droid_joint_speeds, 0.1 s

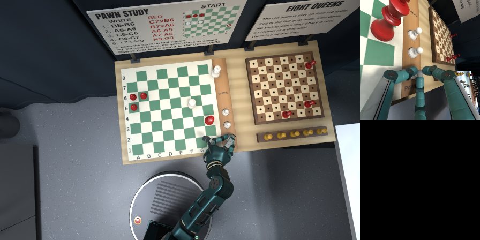R joints 23 -3 104 35 -71 42, 515 -129 31, 74 -36 -56, -12 -90 41, 13, tips 0 -14 152, 13 7 152, -13 7 152. Torso joints 701. Base. Camera 419 56 1015, 12 3 -99, 26 -96 0

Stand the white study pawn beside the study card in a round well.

[0.00, 0.00, -0.03, 0.01, 0.03, -0.02, 0.93, 0.000, -0.015, 0.010, 0.018, 0.013, 0.012, -0.010, 0.010, 0.010, 0.000, 0.000, 0.000, 0.00]
